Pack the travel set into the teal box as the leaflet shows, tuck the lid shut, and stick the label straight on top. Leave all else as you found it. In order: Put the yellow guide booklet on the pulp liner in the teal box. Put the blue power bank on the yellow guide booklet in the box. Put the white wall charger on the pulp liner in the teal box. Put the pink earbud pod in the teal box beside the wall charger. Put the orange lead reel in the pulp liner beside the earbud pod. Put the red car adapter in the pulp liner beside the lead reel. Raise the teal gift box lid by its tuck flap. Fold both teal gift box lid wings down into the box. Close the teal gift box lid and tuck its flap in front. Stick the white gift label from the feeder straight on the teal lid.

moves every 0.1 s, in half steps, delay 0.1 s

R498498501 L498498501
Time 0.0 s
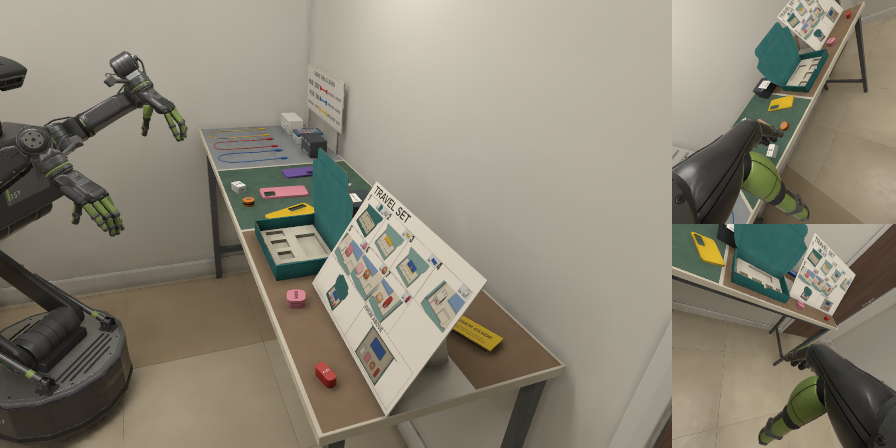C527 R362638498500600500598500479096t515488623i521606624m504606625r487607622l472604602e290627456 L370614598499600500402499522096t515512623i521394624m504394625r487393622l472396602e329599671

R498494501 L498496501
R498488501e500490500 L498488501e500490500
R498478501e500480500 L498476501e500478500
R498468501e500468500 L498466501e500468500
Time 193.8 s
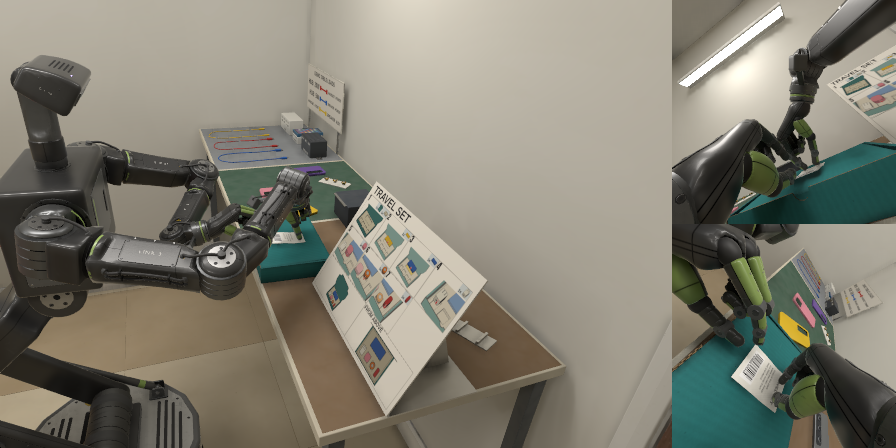C527 R481654529526596508471500596004t515533624i515561625m506544574r490540566l479539560e451626436 L456649524589540522465591477005t515468624i516439625m507456574r490460566l478461560e401640583

L479470592509528512500e369460633
L479472601509534512500e344424630
L482474598508536514500e326412603
Rt501500501 L483478593508534516500e322420571
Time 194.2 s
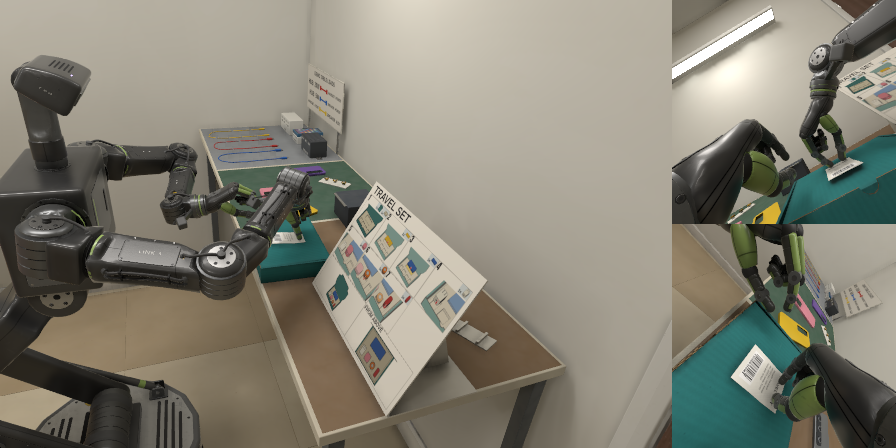C527 R481654529526596508471500596006t515531624i515561625m506544574r490540566l479539560e451626436 L451642544588548505453588491005t515468624i516439625m507456574r490460566l478461560e366628613

Rt500503500i500498500 L485480585506530515500
Rt500509498i501492498m500500497r500500498l500500498 L487484568505524511500
Rt501512496i502489496r500500497 L491488546504516507500
Rt501508498i501493498m500500497l501500497 L497492521501508504500
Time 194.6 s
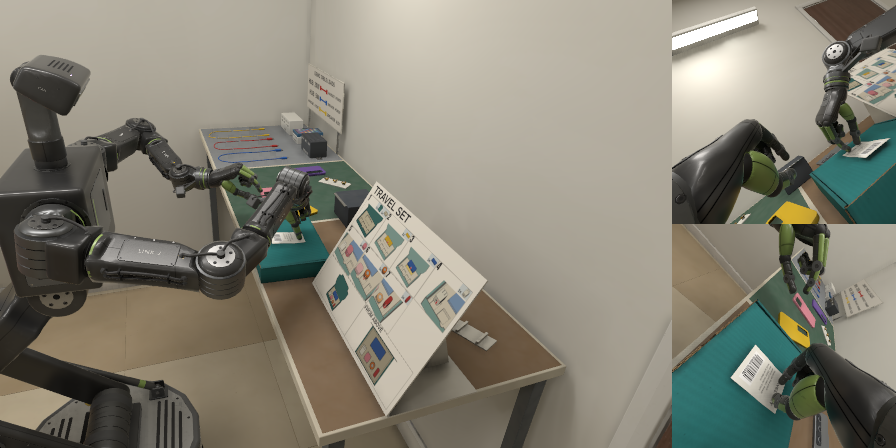C527 R481654529526596508471500596000t515536624i516558625m506544573r490540565l479539559e451626436 L448639560582556491444583506005t515468624i516439625m507456574r490460566l478461560e339619618

Rt499494501i499505501m500500502r500500502l500500501
R500508494t499491503i498509503r500500502 L499498498
Rt499491503i498510503r500500502
R499510496t500492502i498510503r500500501l500500501
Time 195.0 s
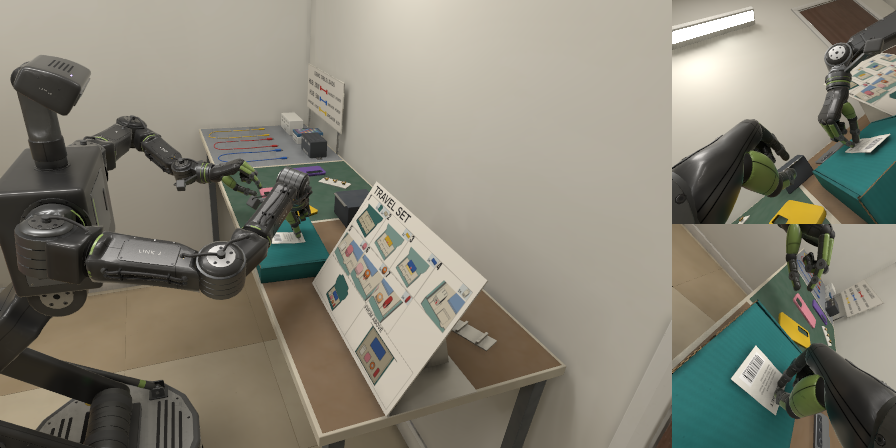C527 R481654529525596508471500596000t515538623i516555624m506544573r490540565l479539559e451626436 L448639562582557489444582507005t515468624i516439625m507456574r490460566l478461560e338619618

R488510495t501493502i499510503
R477508490t501493501i498511502
R468508488
R465506486t502498500i499508501 L499498496
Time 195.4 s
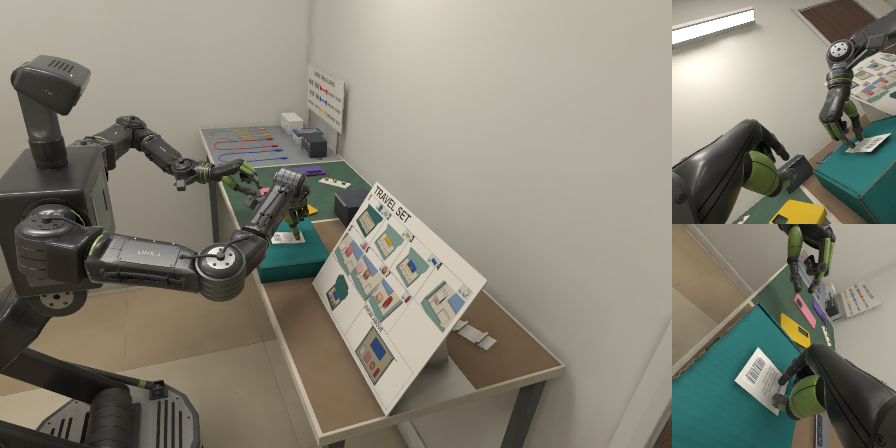C527 R478654528526596508471500596008t514530625i515562626m506544574r490540566l478539560e451627433 L448639562582557489444582507005t515468624i516439625m507456574r490460566l478461560e337619618

R465506486
R466506488t502501500i500502500
R468504488i500499500
R470502489t500502500i500498500
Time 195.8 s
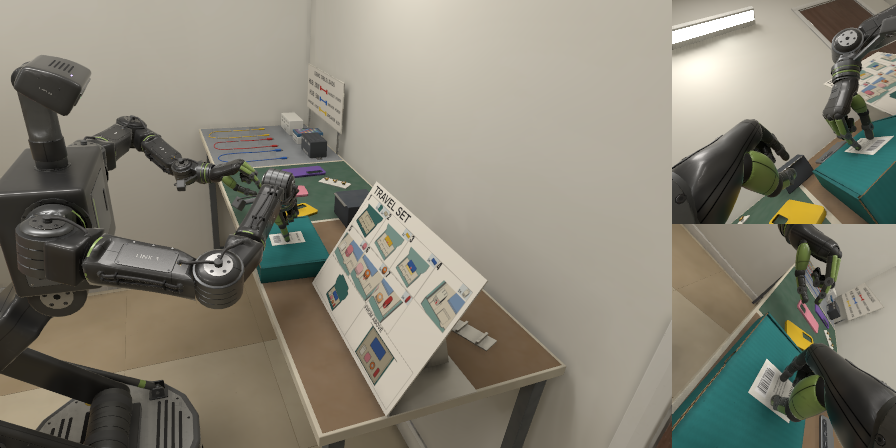C527 R471654526526596508471500596011t515529625i515567626m506544574r490540566l478539560e451628429 L448639562582557489444582507005t515468624i516439625m507456574r490460566l478461560e337619618

R481502490t500502500i500497500
Rt500503500i501496500
Ri501495499
R499504498i501494499
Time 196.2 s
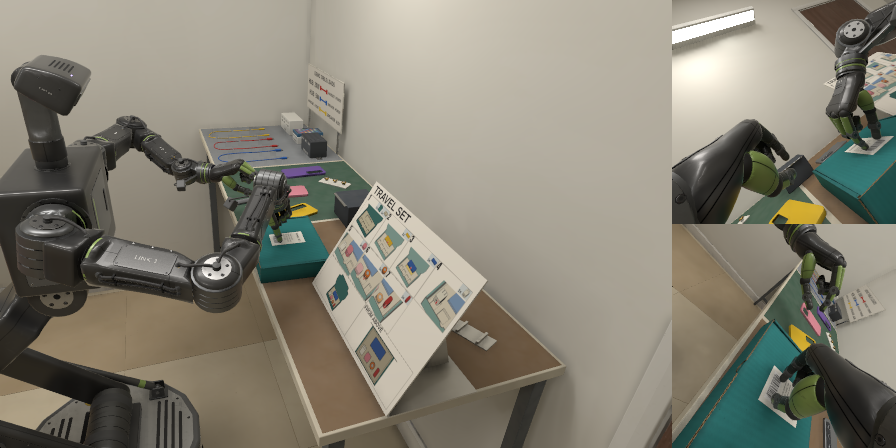C527 R468654525526596508471500596008t516532625i515566627m506544574r490540566l478539560e451628428 L448639562582557489444582507005t515468624i516439625m507456574r490460566l478461560e338619618

Rt499501500
Rt499500499i501496499
R499500496i500497499
R499482496t499500499
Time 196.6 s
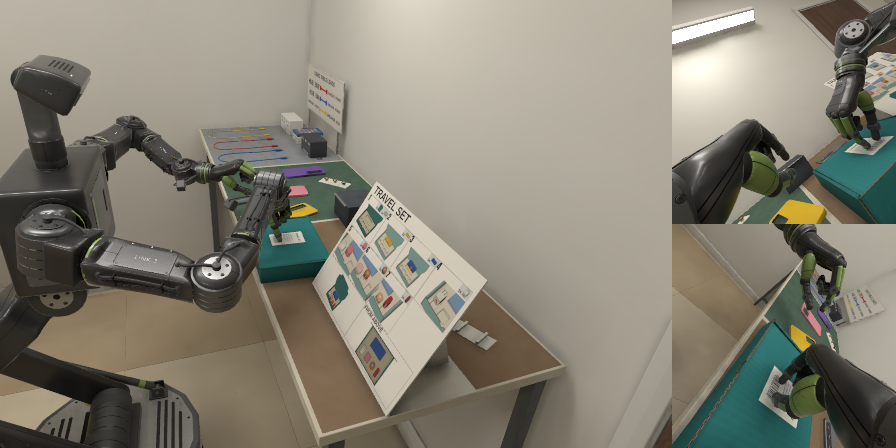C527 R468654525525596507471500596004t515533625i516561626m506544574r490540566l478539560e451628429 L448639562582557489444582507005t515468624i516439625m507456574r490460566l478461560e338619618

R502462493501502502500i500498499
R510448475501510504500i500501500
R516448450500518508500t501500500
R528454425500528515500
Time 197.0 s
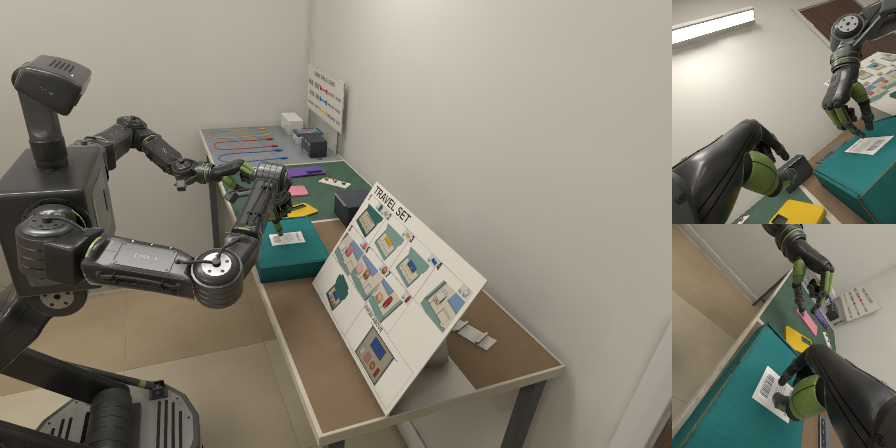C527 R470646521523597506476500597004t514533624i516559625m506544574r490540566l478539560e451624425 L448639562582557489444582507005t515468624i516439625m507456574r490460566l478461560e338619618

R536462408499534519500
R538466399499536519500
R536466402499536519500e482482432
R533470411498534517500e483480442
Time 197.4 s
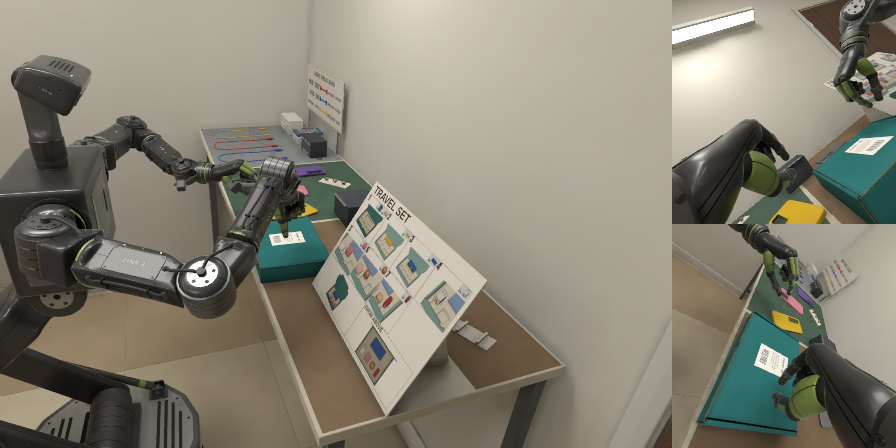C527 R476639504513599502498498600004t515533624i516560625m506544574r490540566l478539560e449622414 L448639562582557489444582507005t515468624i516439625m507456574r490460566l478461560e338619618

R527474423500528515500e487484458
R520482441499522511500e490490471
R514484459500516506500
R507490480499508504500
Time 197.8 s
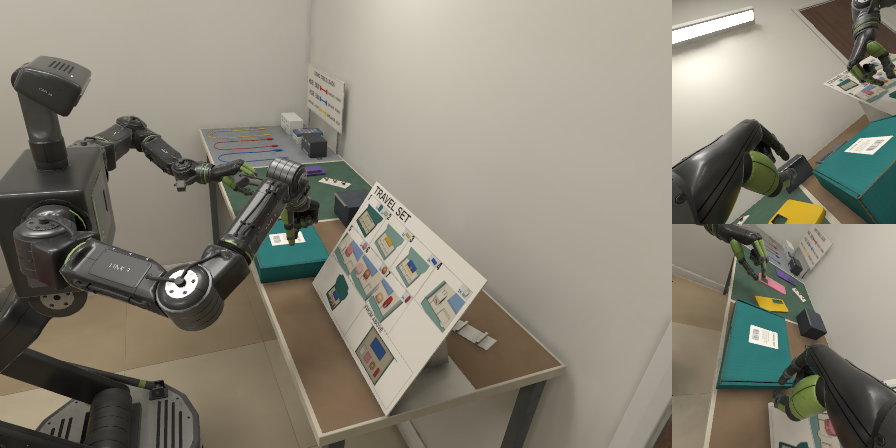C527 R482634486501600500521500598004t515533624i516560625m506544574r490540566l478539560e445618403 L448639562582557489444582507005t515468624i516439625m507456574r490460566l478461560e337620618

hold
hold
hold
hold
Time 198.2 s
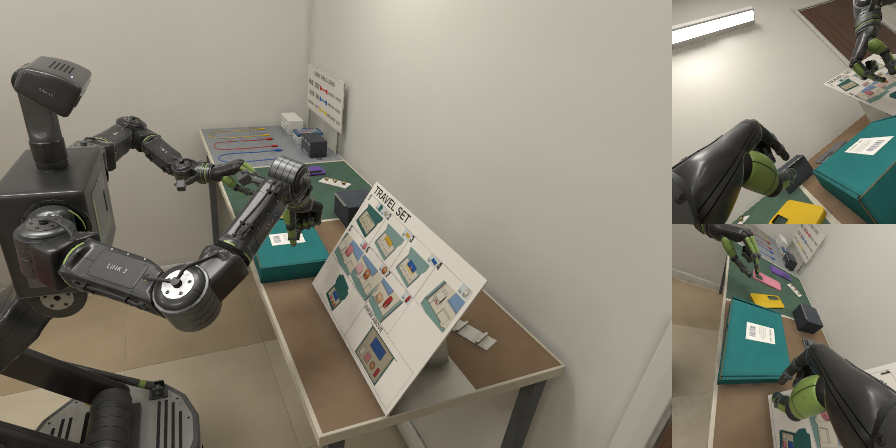C527 R483633485499600500523500597004t515533624i516560625m506544574r490540566l478539560e445618403 L448639562582557489444582507005t515468624i516439625m507456574r490460566l478461560e337620618

hold
hold
hold
hold
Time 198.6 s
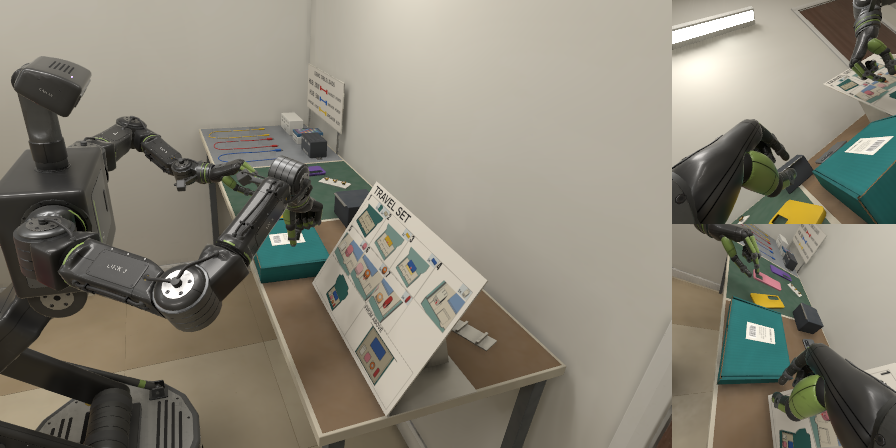C527 R483633485500600500523500597004t515533624i516560625m506544574r490540566l478539560e446618403 L448639562582557489444582507005t515468624i516439625m507456574r490460566l478461560e337620618

hold
hold
hold
hold
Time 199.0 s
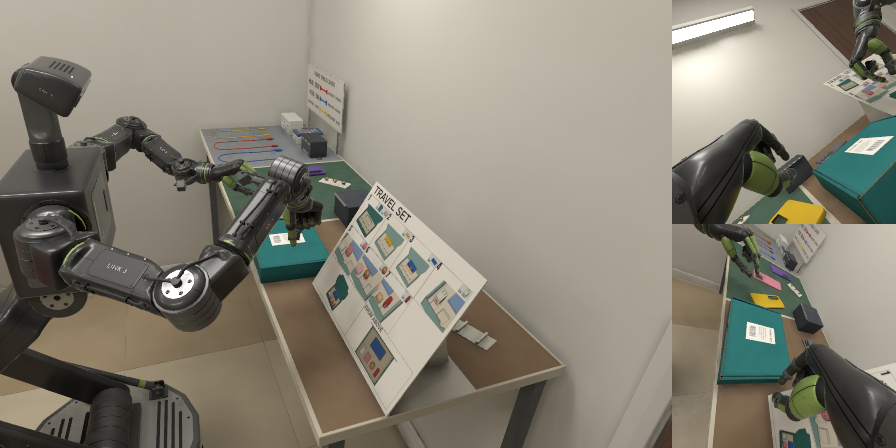C527 R483633485500600500523500597004t515533624i516560625m506544574r490540566l478539560e446618403 L448639562582557489444582507005t515468624i516439625m507456574r490460566l478461560e337620618

done
